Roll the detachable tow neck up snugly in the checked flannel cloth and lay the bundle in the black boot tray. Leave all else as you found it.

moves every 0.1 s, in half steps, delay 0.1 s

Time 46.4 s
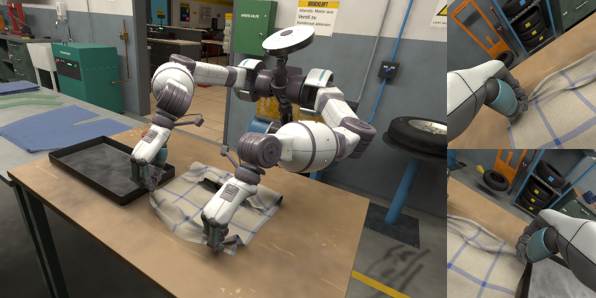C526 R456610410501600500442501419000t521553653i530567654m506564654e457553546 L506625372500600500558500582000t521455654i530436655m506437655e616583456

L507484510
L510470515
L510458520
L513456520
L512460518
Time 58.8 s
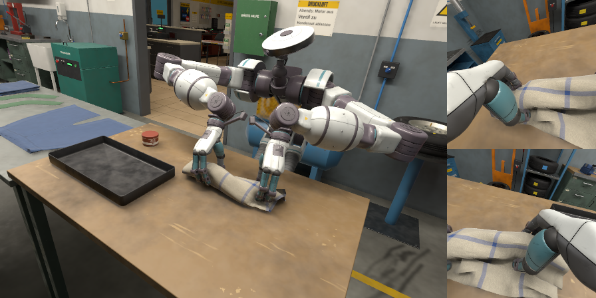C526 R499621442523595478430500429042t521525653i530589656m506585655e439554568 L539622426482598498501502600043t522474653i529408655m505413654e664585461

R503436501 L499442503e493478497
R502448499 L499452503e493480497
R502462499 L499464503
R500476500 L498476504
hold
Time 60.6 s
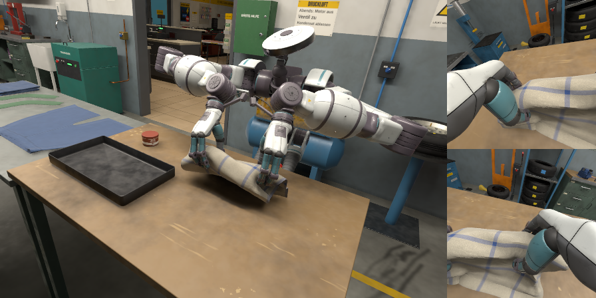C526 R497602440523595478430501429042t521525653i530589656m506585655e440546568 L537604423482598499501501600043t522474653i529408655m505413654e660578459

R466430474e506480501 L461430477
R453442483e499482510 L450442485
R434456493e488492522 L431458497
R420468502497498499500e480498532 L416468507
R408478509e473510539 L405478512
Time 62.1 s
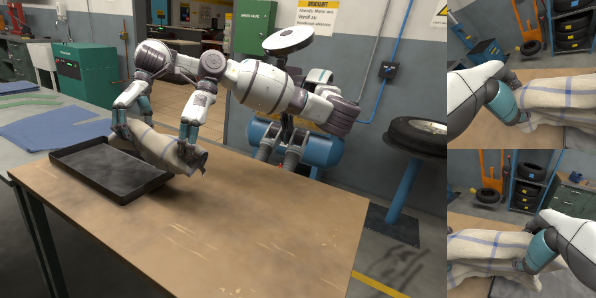C526 R436585441524595478430501428041t521525653i530589656m506585655e430548587 L476587424482598499500501600042t522474653i529408655m505413654e597565460

R405492523e489512524 L401494528e406488535
R405494523e488512522 L401494528e406488539
R407496525e491514515 L403496530e410490544
R408494524e493514512 L405496526e410488549
R413496521e495514508 L409498526e412490552
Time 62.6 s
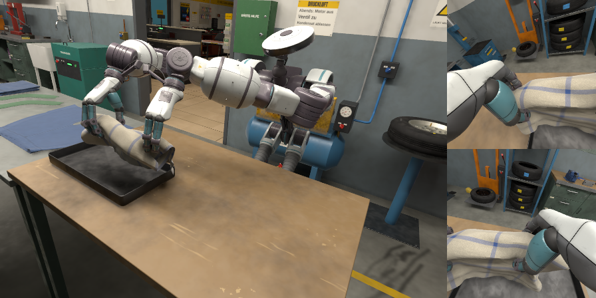C526 R411586447524595479431501428041t521525653i530589655m506585655e427551592 L451588430482598499500501600042t522473653i529408655m505414654e573562469

R420502516498498501500e497514502 L416504521e413494554
R428508514e498514497 L424510519e427488552
R441510508e499512496 L437512513e438482548
R456508505e499512496 L451508508497500502500e453488542
R472504504e501510494 L467504507e463496531
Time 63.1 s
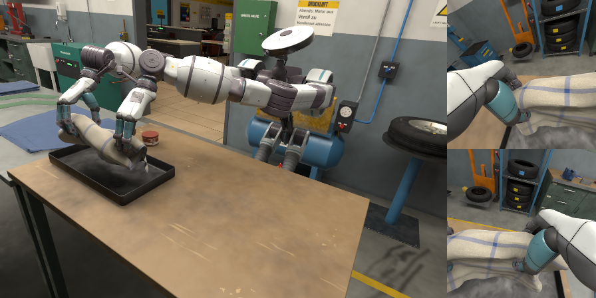C526 R391588451524595479431501428041t521525653i529589655m506585655e427555592 L432591434483598499500501600041t522473653i529408655m505414654e552559484

R483500504e499506498 L478502507e480500520
R494494502 Le493496507
hold
hold
Lm501509498
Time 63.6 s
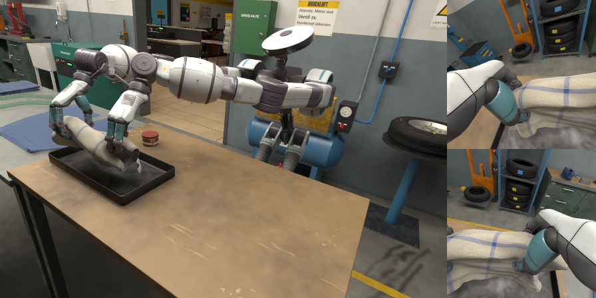C526 R385591452524595479431501428041t521525653i530589655m506585655e427557591 L425593435482598498500502600041t522473653i529409655m505414654e547559489

hold
Lt502476494
R506494501 L499496503t502475494i500519496
R506502501 L499502503
R506512501 L501512504
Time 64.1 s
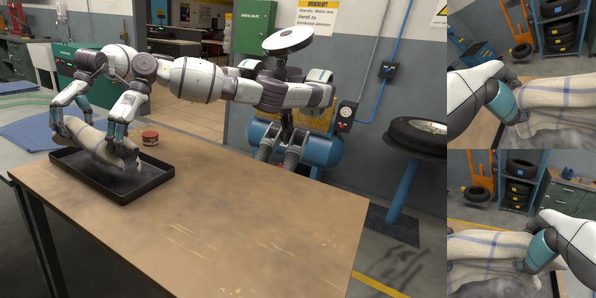C526 R385591452524595479431501428041t521525653i529589655m506585655e427557591 L425593435482598498500502600039t522473653i529410655m506416654e547559489

R507526503 L502526506i501519496
R509538506e493514519 L504538509m500508497
R510544512e490516525 L507544515
R516542518e488518529 L511544521
R521540525e486520538 L517540527
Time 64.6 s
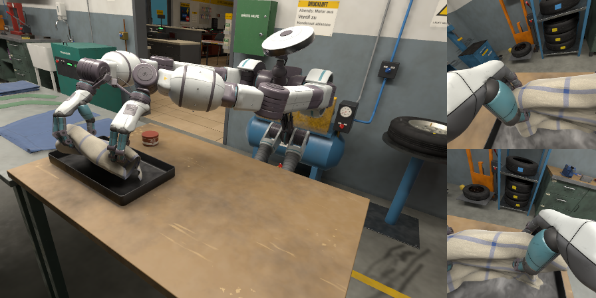C526 R385600453524595479431501428041t521525653i529589655m506585655e426560593 L426603436482598498500502600039t522472653i529410655m505416654e549564486

R525538531e485516543 L521538532
R526536533e486514545 L523536535
R526532533e488512544 L523534535t500494499i500506499m501501500
R525532531e489516538 L522532534t501485497i500512498m501504499
R522530526e492510536 L519532529t502475494i500518496m501508498
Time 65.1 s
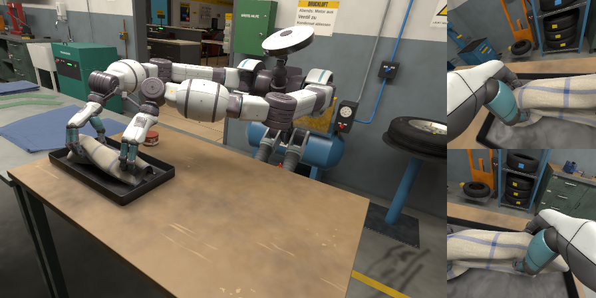C526 R390612460523595478431501428041t521525653i529589655m506585655e422565604 L431614443482598497500503600039t522473653i529409655m505416654e556571479

R517528522 L514528522t502474494
R513520516 L509522518
R508514509 L506516513
R505508504 L503508505m500509497
R506502501 L502502503i500519496
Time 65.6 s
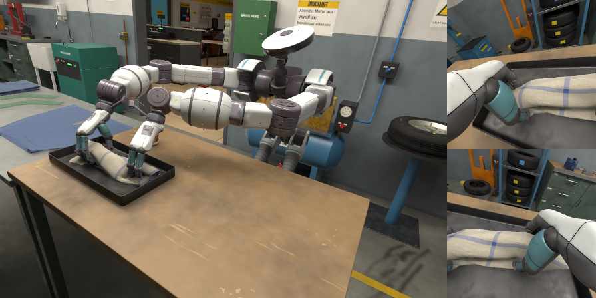C526 R394621465524595478431501428041t521525653i529589655m506585655e421568610 L434623448482598498500502600039t522472653i529409655m506416655e559576477

R506500501 L502502503
hold
hold
R500494500500500500500 L500496500500500500500
hold
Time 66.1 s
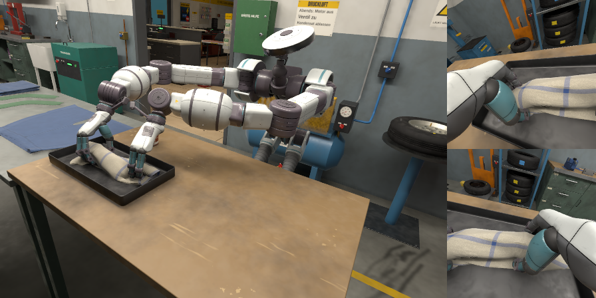C526 R394621465523595478431500428041t521525653i529589655m506585655e421568610 L434623448482598497500503600039t522472653i529409655m505416654e560576477

hold
hold
R501494502500500500500 L501494502
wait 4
R501498502t502524495i500482496m500493498 L501498502t502478495i500516496m501506498
Rt501510498i500494498m500502499 Lt501492498i500506498m501497499
Rt500495500i500507499m500511500 L501498502t500508500i501494499m500489500
Rt500490500i500512499m500516500 Lt500513501i501490500m500483501
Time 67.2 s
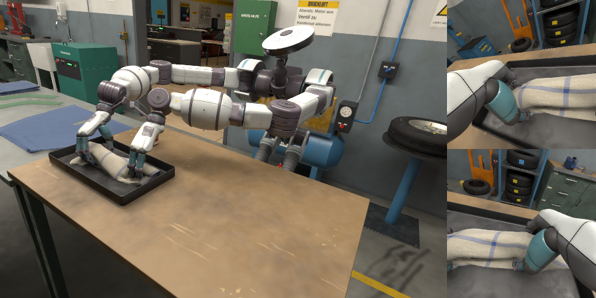C526 R394621465524595478430501428041t521525653i530589655m506585655e421568610 L434623448482598497500503600039t522472653i529409655m506416654e559577477

Rt500489500i500511499m500516500 Lt499514500i501490500m500485500
Rt500492500i500506500m500508500 Lt500508500i500494500m500493500
Rt500498500m500502500 Lt500502500i500499500
Rm500499500
R500498500i500499500
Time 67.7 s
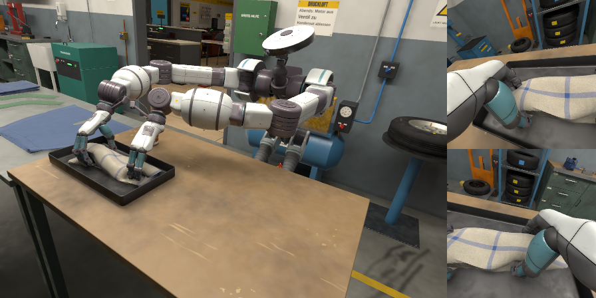C526 R394621465524595478431501428068t521514653i530602654m506603654e421568610 L434623448482598497500503600067t521486653i530398654m506398654e559576477

R500494500498498501500 L502496499
R499486503 L503486501
R494474506 L506470501
R489458509 L508458502
R487448513 L510448501
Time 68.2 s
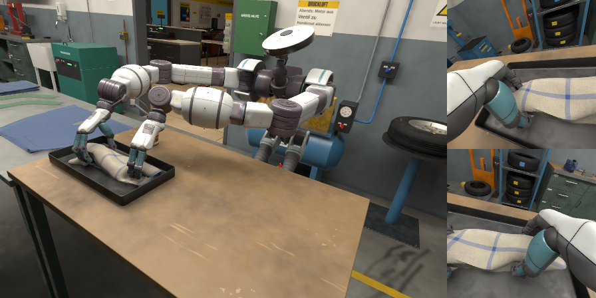C526 R394619465523595478431500427067t521515653i530601654m506602654e421567611 L434621448482598497500503600066t521486653i530399654m506398654e560575477

R487444513 L510444501e505468497
R490442514 L510442505e505464497
R495442518503502501500 L514440510e511466495
R499438524 L518438517e513468494
R506436527 L520436520e513468494
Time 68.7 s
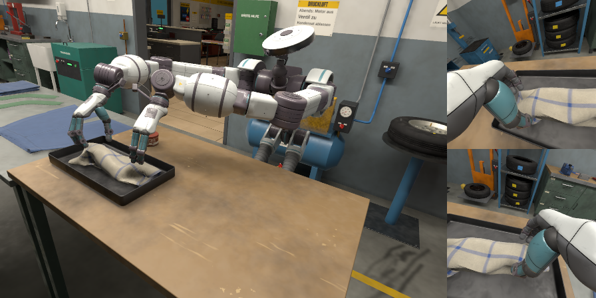C526 R391605469523595478431500428066t521515653i530601654m506602654e421563613 L437607449481598497500503600066t521486653i530399654m506398654e562568475

R510440530e500476526 L520442523e516470495
R511454524e499480520 L516454521
R505468516e502484513 L513466516
R503484508 L507484507
L501494502
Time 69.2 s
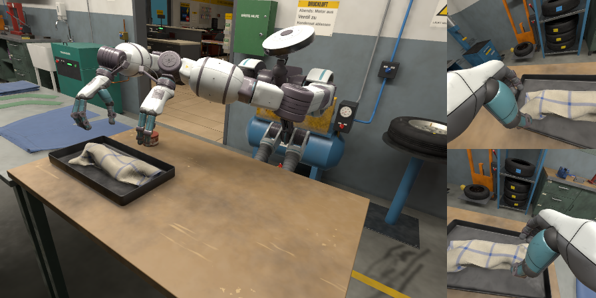C526 R393590476522595478430500428066t521515653i530601654m506602654e421557619 L442592455481598497500503600066t521486653i530399654m506398654e565561474

hold
hold
hold
hold
hold
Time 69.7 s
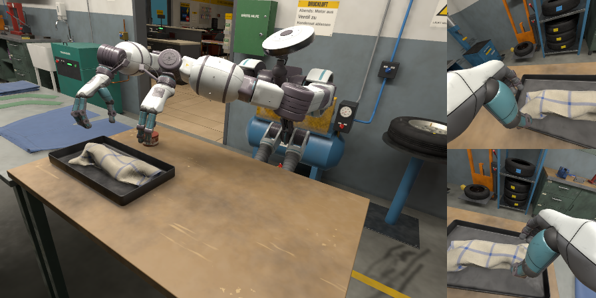C526 R393590476523595478430500428066t521515653i530601654m506602654e421557619 L442591455482598497500503600066t521486653i530399654m506398654e565560474

hold
hold
hold
hold
hold
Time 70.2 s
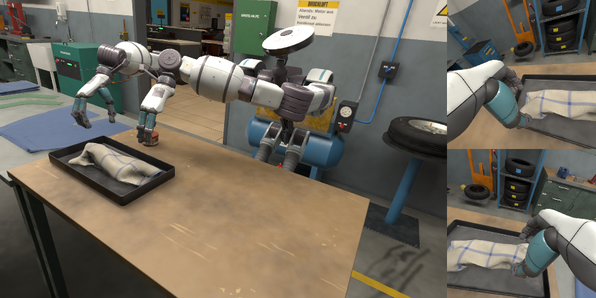C526 R393590476523595478431500428066t521515653i530601654m506602654e421557619 L442591455482598497500503600066t521486653i530399654m506398654e565560474

done
